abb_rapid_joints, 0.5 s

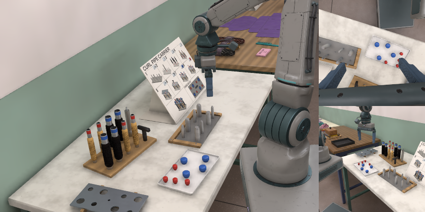R joints -45 -18 -91 123 -21 59 -35, 256 -302 308, 0 0 -100, 0 100 0, 110. Torso joints 572. Base. Camera 278 984 906, 11 -88 -46, -99 -7 -10
MoveAbsJ [-45.0,-17.9,-91.1,122.9,-21.1,58.5,-34.7], vmax, fine, tool0;
g_MoveTo 110.0;
Set_torso [571.6];
Set_base [0.0,0.0,0.0];

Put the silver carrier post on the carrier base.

MoveAbsJ [-45.5,-17.9,-91.5,122.8,-21.2,58.5,-34.6], vmax, fine, tool0;
Set_base [25.5,-0.2,-0.9];
